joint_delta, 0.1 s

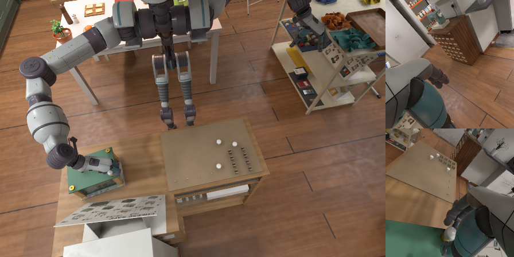R joints 111 59 -99 83 125 -62 -70, 743 -346 185, 1 -1 -100, 14 99 -1, 34, tips 21 31 153, 34 85 155, 9 85 155. L joints 88 136 -63 128 74 -72 69, 266 739 409, 0 1 -100, -38 -92 -1, 119, tips 22 14 152, 30 -130 154, 6 -130 154. Torso joints 489. Base. Camera 1173 58 1210, -52 3 -86, 12 99 -4

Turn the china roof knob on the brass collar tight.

R487430518400533321271501t500500500i500499500m500500500 L500499498499499501500500 B500500500
